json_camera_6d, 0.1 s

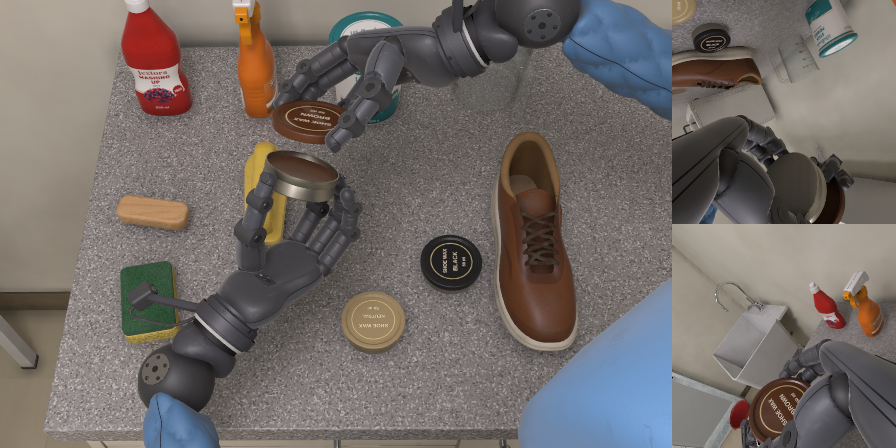R -18 -96 765, -67 74 -5, -52 -42 75, 64, tips 17 6 124, 28 92 124, 6 82 124, -14 43 56. L -34 -37 790, 27 -88 -38, -72 8 -69, 62, tips 18 -6 124, 27 -86 125, 6 -85 125, -16 -80 121. Camera 932, -2 -54 -84
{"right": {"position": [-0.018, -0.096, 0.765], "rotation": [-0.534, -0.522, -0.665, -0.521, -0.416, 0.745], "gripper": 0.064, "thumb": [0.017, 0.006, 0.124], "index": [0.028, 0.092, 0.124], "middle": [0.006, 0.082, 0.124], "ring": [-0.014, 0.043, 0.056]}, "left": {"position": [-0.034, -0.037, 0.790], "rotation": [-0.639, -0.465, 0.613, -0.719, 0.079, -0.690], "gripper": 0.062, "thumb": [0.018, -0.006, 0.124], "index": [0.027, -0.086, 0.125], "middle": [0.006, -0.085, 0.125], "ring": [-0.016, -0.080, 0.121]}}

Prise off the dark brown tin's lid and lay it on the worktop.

{"right": {"position": [-0.017, -0.097, 0.768], "rotation": [-0.543, -0.516, -0.663, -0.514, -0.420, 0.748], "gripper": 0.049, "thumb": [0.022, 0.044, 0.117], "index": [0.025, 0.066, 0.122], "middle": [0.006, 0.075, 0.123], "ring": [-0.013, 0.043, 0.056]}, "left": {"position": [-0.035, -0.037, 0.790], "rotation": [-0.639, -0.466, 0.613, -0.719, 0.079, -0.690], "gripper": 0.048, "thumb": [0.022, -0.052, 0.114], "index": [0.025, -0.057, 0.120], "middle": [0.006, -0.067, 0.121], "ring": [-0.016, -0.080, 0.121]}}
